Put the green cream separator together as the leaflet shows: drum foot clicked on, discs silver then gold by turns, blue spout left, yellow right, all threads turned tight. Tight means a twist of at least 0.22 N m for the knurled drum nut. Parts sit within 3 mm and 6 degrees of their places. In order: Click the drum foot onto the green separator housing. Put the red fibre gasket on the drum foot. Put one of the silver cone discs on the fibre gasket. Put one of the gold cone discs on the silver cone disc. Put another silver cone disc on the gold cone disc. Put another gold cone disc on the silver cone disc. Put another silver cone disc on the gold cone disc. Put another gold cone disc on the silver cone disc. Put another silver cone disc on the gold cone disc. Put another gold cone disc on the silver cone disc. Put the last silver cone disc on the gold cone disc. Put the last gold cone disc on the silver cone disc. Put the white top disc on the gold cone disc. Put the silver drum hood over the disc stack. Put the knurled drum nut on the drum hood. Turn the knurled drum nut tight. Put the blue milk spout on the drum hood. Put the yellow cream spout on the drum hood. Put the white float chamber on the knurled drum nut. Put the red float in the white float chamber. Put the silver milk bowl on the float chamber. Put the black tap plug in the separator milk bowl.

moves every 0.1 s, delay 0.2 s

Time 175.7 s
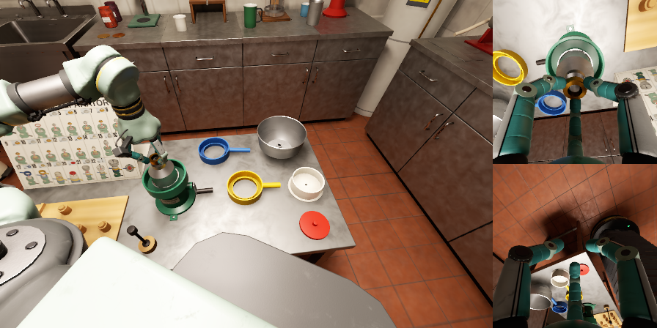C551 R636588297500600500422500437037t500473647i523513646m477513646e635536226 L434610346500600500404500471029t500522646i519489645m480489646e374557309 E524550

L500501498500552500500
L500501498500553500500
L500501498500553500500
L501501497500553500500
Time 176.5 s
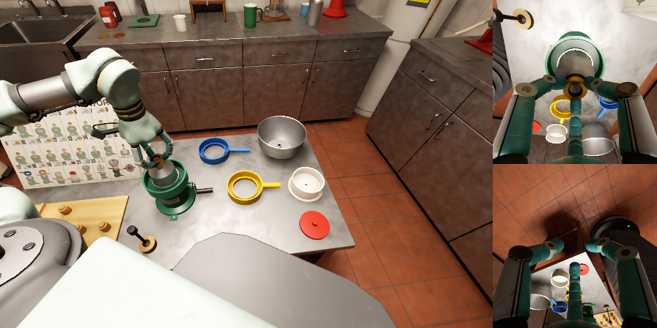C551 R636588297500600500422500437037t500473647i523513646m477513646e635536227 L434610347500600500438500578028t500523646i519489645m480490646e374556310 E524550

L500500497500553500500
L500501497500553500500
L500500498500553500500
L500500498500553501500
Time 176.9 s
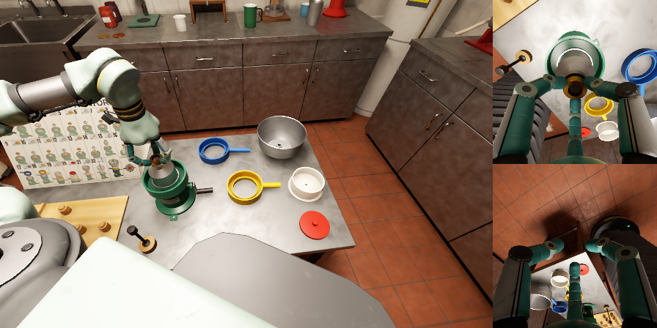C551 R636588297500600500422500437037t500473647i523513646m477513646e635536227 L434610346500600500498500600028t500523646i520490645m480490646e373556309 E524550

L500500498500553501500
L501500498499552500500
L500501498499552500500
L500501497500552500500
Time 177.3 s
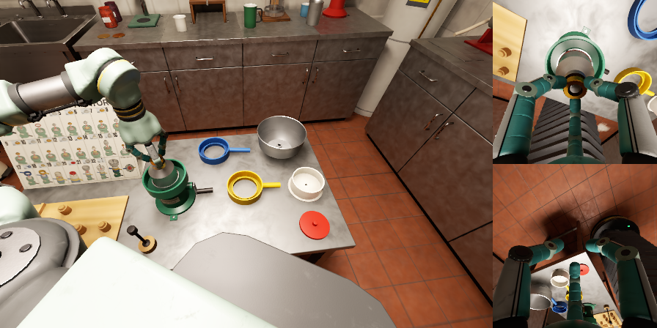C551 R636588297500600500422500437037t500473647i523513646m477513646e635536227 L434610347500600501559500580028t500523646i520490645m481489646e374556310 E524550

L500500497500553500500
L500500497500553500500
L500500498499553500500
L501500498500553500500i476513486m521515487
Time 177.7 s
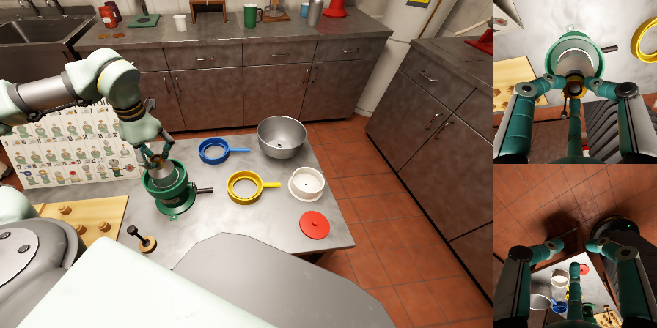C551 R636588297500600500422500437037t500473647i523513646m477513646e635536226 L434611346500600500598500520028t500523646i521490645m482489646e373556309 E524550

L501500498500553500500
L501500497500553500500
L500500497500552500500
L500501497500552500500
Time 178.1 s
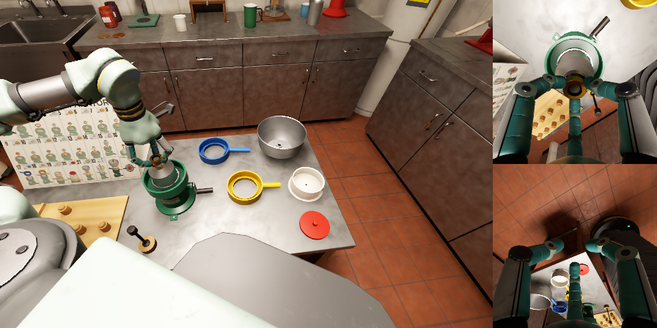C551 R636588297500600500422500437037t500473647i523513646m477513646e635536226 L434611346500600500590500456028t500522646i520489645m481489646e374556310 E524550

L500500497500553500500
L500500497500553500500
L500500498500553500500
L500500498500552500500
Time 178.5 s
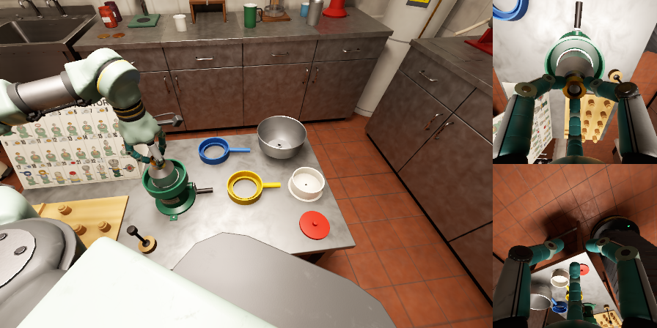C551 R636588297500600500422500437037t500473647i523513646m477513646e635536226 L434611346500600500552500415028t500522646i520489645m481489646e373556309 E524550

L500500498500550501500
L500501497500544501500
L500501497500533500500
L500500498499519500500i478515486m523515486
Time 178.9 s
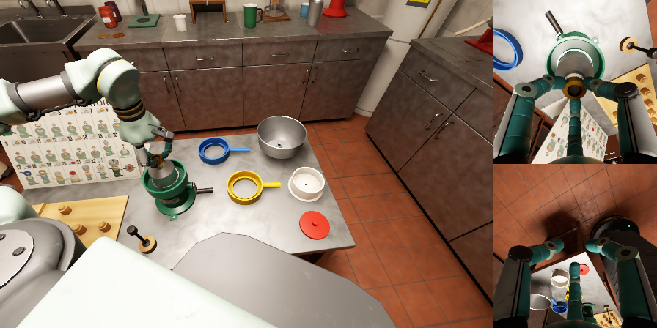C551 R636588297500600500422500437037t500473647i523513646m477513646e635536226 L434611346500600500492500400028t500522646i520488645m480489646e374555310 E524550

L500500498
hold
L500500497500500500500
hold
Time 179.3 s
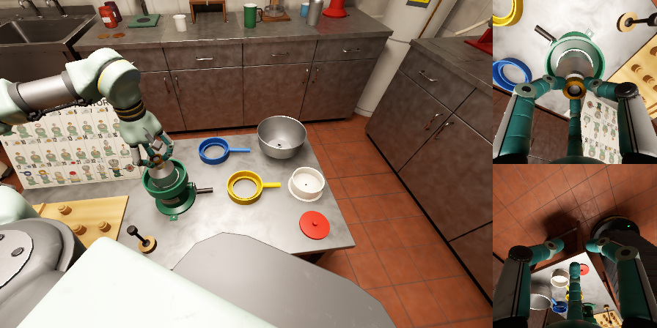C551 R636588297500600500422500437037t500473647i523513646m477513646e635536226 L434611346500600500469500405028t500522645i519488645m480489646e374555310 E524550

hold
L500498499
hold
hold
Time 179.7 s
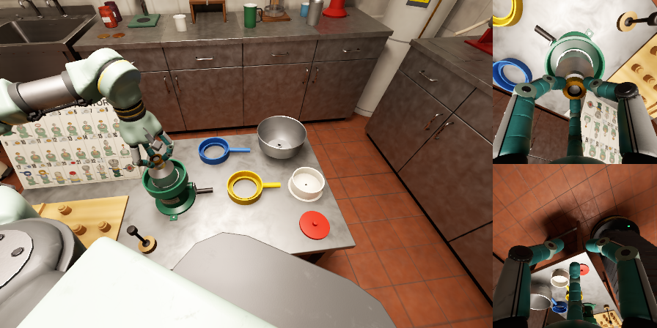C551 R636588297500600500422500437037t500473647i523513646m477513646e635536226 L434611346500600500469500405029t500522645i519488645m480489646e374555310 E524550

hold
L500500498500499500500t500487494i485510492m516510491
L500501497500497500500t500497499i496503499m504503499
L500501497500495500500t500501500i501500500m499500500
L500501498500492500500t500502500i502499500m498499500
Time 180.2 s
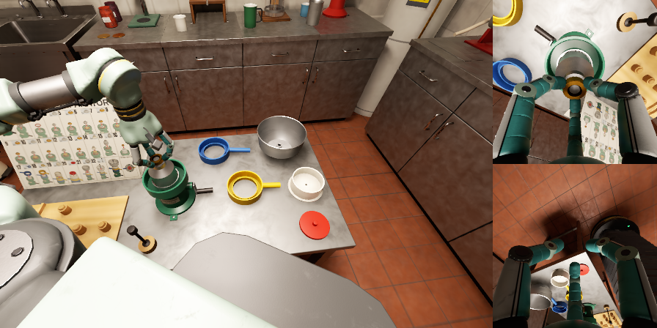C551 R636588297500600500422500437037t500473647i523513646m477513646e635536226 L434611346500600500471500404030t500522646i520488645m480488646e374555310 E524550

L500500498500484500500t500504500i503499500m497499500
L500499499500473500500i502499500
L500498499500458500500
L500498499500446500500t500501500m499500500
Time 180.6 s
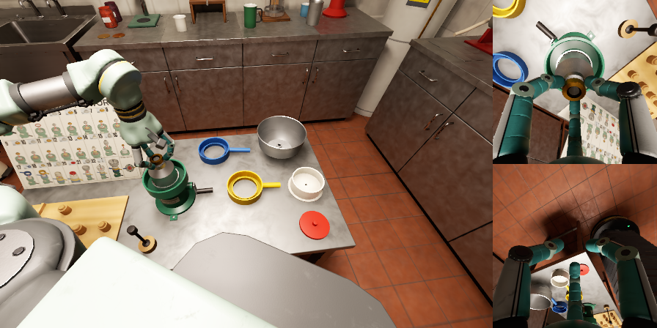C551 R636588297500600500422500437037t500473647i523513646m477513646e635536227 L434611346500600500489500401037t500526646i523487646m476487646e374556310 E524550

L500498499500440500500t500502500i501499500m499499500
L500498499500438500500t500502501i502499501m499499500
L500498499500437500500t500502501m499499500
L500498499500437500500
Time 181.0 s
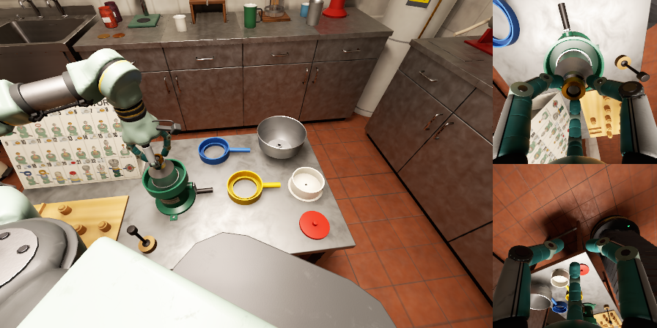C551 R636588297500600500422500437037t500473647i523513646m477513646e635536227 L434611346500600499555500417040t500528646i524486646m475486646e374556310 E524550

L499498499500437500500
L499498499500437500500
L500498499500437500500
L500497499500437500500
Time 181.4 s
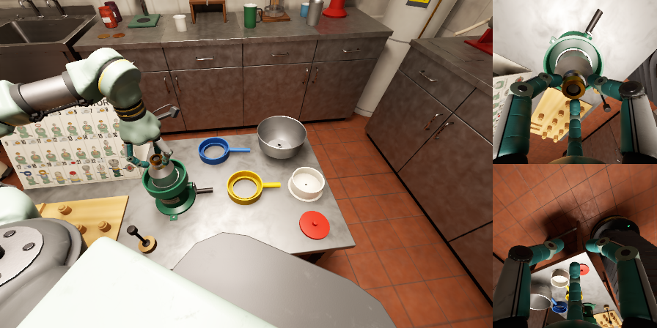C551 R636588297500600500422500437037t500473647i523513646m477513646e635536227 L434610346500600499600500490042t500529647i525486647m475486646e374557310 E524550

L500498499500437501500
L500498499500437501500
L500498499500438500500
L500498499501438500500
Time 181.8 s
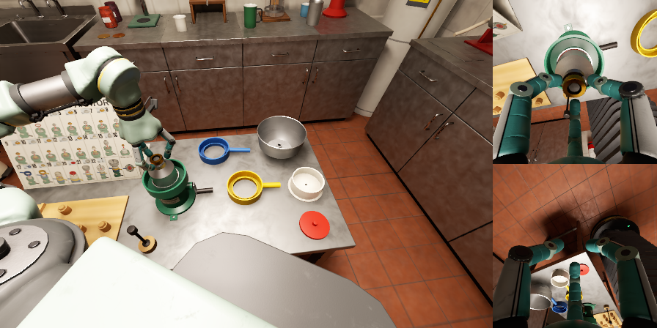C551 R636588297500600500422500437037t500473647i523513646m477513646e635536227 L434610346500600499583500556042t500529647i525486647m475486646e374557310 E524550

L500498498500437500500
L500498498500437500500e502500503
L500499499500437500500
L499499499500437500500
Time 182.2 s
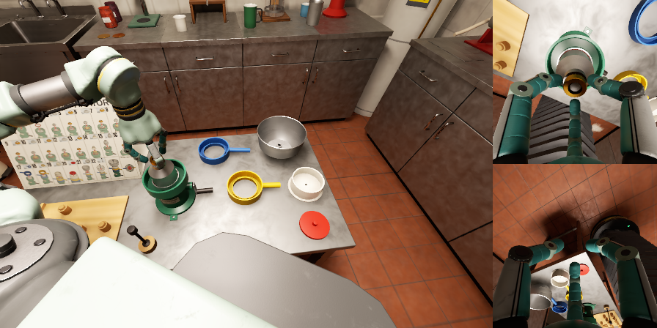C551 R636588297500600500422500437037t500473647i523513646m477513646e635536227 L434610346500600500510500599042t500529647i525486647m475486646e374558310 E524550

L499499499500437500500
L500499499500437500500
L500499499500437500500
L500499499500437500500
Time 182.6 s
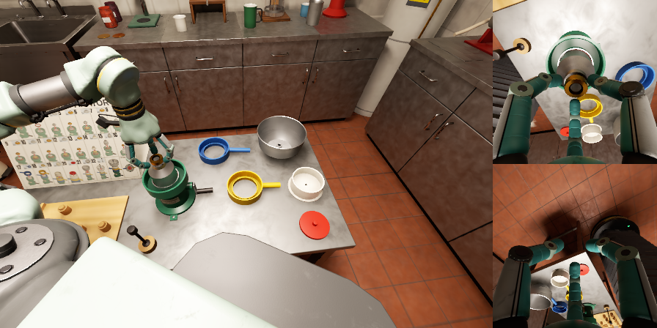C551 R636588297500600500422500437037t500473647i523513646m477513646e635536227 L434610346500600500445500583042t500529647i525486647m475486646e374558310 E524550

L500499499500437500500
L500499499500438500500
L500499499500438500500
L499499498499437500500
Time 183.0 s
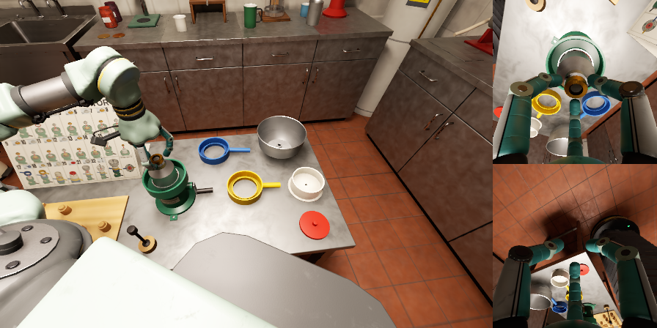C551 R636588297500600500422500437037t500473647i523513646m477513646e635536227 L434610346500600500402500520042t500529647i525486647m475486646e374559310 E524550

L499498499500437500500
L500499499500439500500e501501502
L500499499500447500500
L500499499500458500500
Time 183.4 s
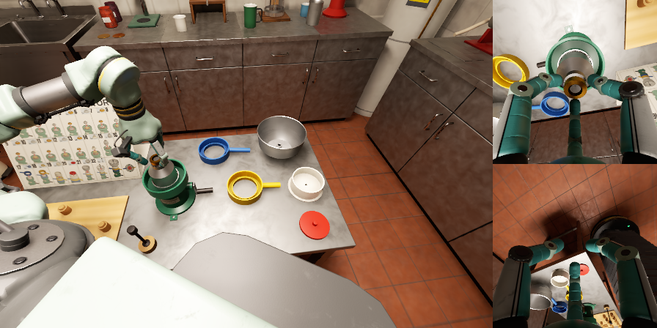C551 R636588297500600500422500437037t500473647i523513646m477513646e635536227 L434610346500600500416500446042t500529647i525486647m475486646e374560310 E524550

L499499498500474500500
hold
hold
L500498499
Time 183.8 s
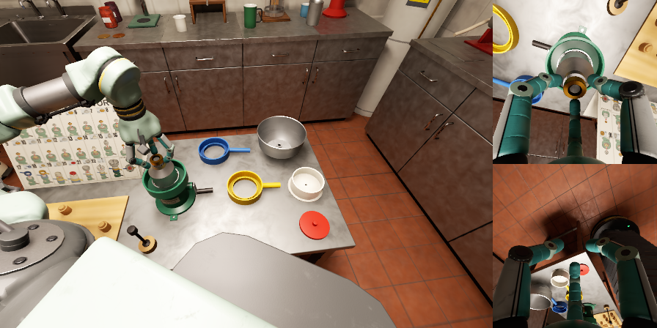C551 R636588297500600500422500437037t500473647i523513646m477513646e635536227 L434610346500600500443500418042t500529647i525486647m475486646e374560310 E524550

hold
hold
L500499499500502500500t500496500i496502500m503502500
L500499499500503500500t500495500m504502500
L500499499500506500500t500495500i495503500m504502500
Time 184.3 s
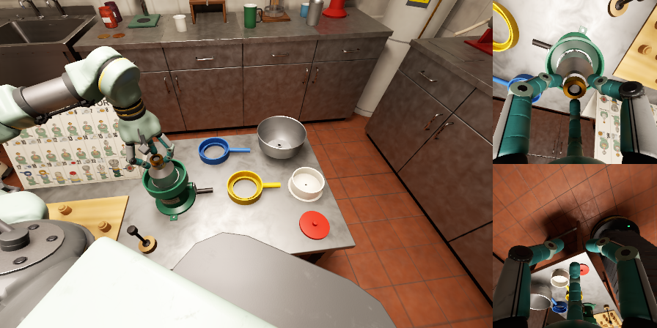C551 R636588297500600500422500437037t500473647i523513646m477513646e635536227 L434610346500600500443500418042t500529647i525486647m475486646e374560310 E524550

L499499499500509500500t500495500i496503500m504502500
L500499499500518500500t500496498i494503497m506503497
L500499499500528500500t500490495i487507493m514508493
L500499499500542500500t500488494i484510491m518509491
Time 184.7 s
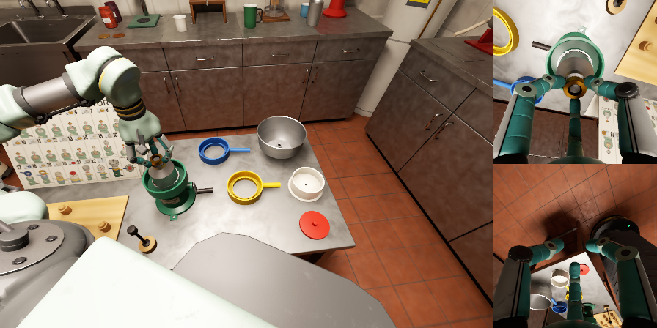C551 R636588297500600500422500437037t500473647i523513646m477513646e635536227 L434610346500600500434500425031t500523647i520488647m478488647e374560310 E524550

L500498499500553499500t500487495
L500498498500560499500t500487495i485510492m518508492
L500498498501562500500t500487494
L500498499501563500500t500486494i483511491m520509491
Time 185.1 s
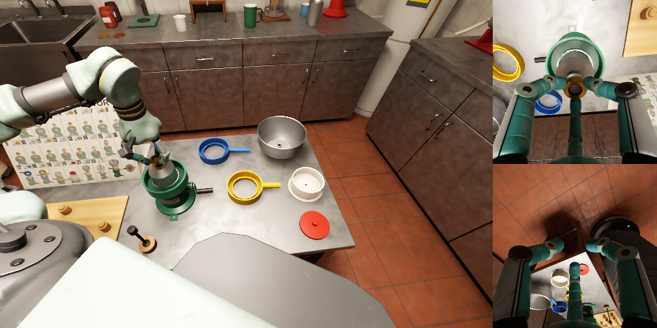C551 R636588297500600500422500437037t500473647i523513646m477513646e635536227 L434610346500600499406500466029t500522646i519489646m479489646e374559310 E524550

L500498499501563500500t500484493i481512489m522510489
L501498498500563500500t500482491i478513487m524512487
L501498498500562500500t500487494i484509492m518508492
L501498498500562500500t500486494i483510491m519509491
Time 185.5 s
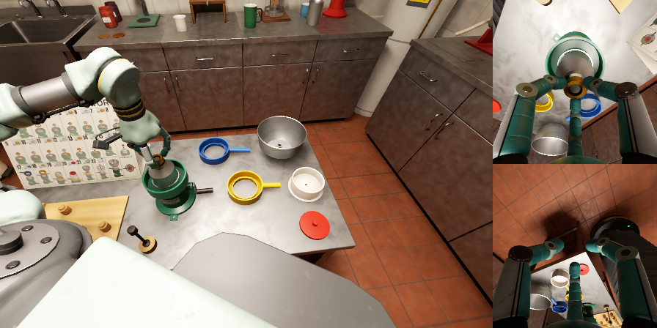C551 R636588297500600500422500437037t500473647i523513646m477513646e635536226 L434610346500600500409500542029t500522646i519489645m479489646e374559310 E524550

L501498498500563500500t500484492i481511489m521510489
L501498498500563500500t500481491i478513487m524511487
L501498498500563500500t500481490i477513486m525512486
L501498498500562500500
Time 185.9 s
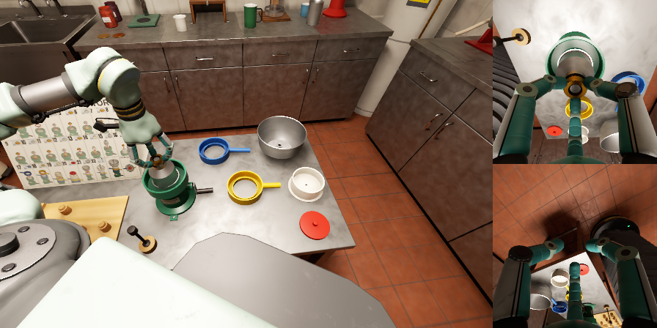C551 R636588297500600500422500437037t500473647i523513646m477513646e635536226 L434610346500600500465500594029t500522646i519490645m479489646e374558310 E524550

L501498497500563500500m524512486
L501498497500563500500
L501498497500563500500
L501498497500562500500
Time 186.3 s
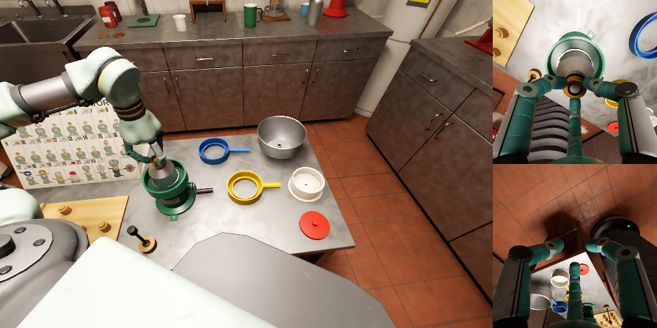C551 R636588297500600500422500437037t500473647i523513646m477513646e635536226 L434610346500600500541500591028t500522645i519490645m480489646e374558310 E524550

L501498497500562500500
L501498497500563500500
L501498497500563500500
L500498497500563500500
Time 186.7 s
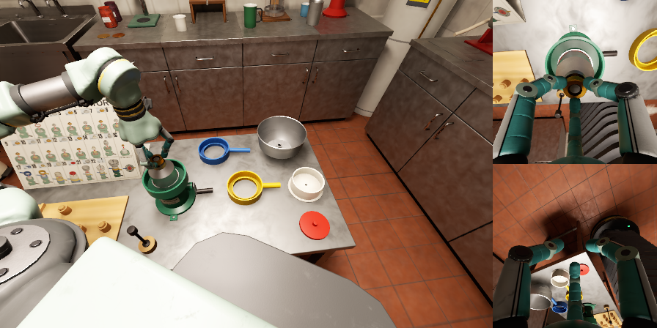C551 R636588297500600500422500437037t500473647i523513646m477513646e635536226 L434610347500600500593500537028t500522645i519490646m480489646e374557310 E524550

L500498497499563500500
L500498497499563500500
L500498497500562500500
L500498497500562500500
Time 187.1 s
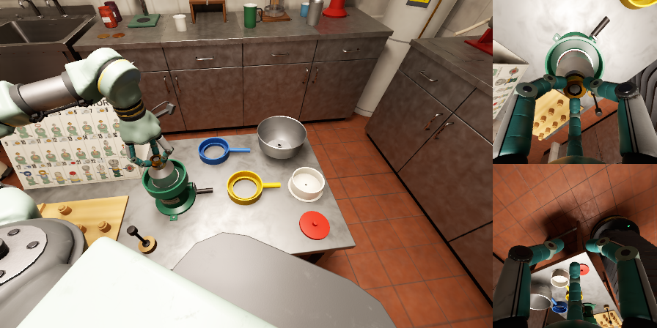C551 R636588297500600500422500437037t500473647i523513646m477513646e635536226 L434610346500600500592500460028t500522645i519489646m480488646e374557310 E524550

L500498497500562500500
L500498497500563500500
L500498498500561500500
L500498498500553500500
